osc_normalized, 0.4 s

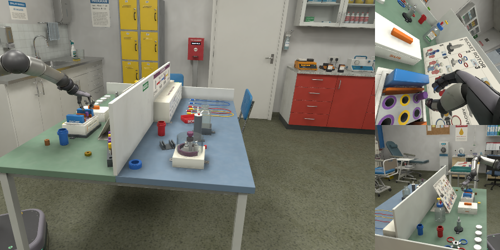R 539 -70 132, 10 -4 -99, 96 27 9, 25, tips 12 21 104, 20 59 106, 5 58 105, -8 34 54. Base. Camera 471 -1561 560, 39 85 -34, 91 -40 3

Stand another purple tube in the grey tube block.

[0.000, 0.000, 0.000, 0.000, 0.000, 0.000, 0.39, 0.000, 0.000, 0.000, 0.000, 0.000, 0.000, 0.000, 0.000, 0.000, 0.000, 0.000, 0.000, 0.000, 0.000, 0.000]
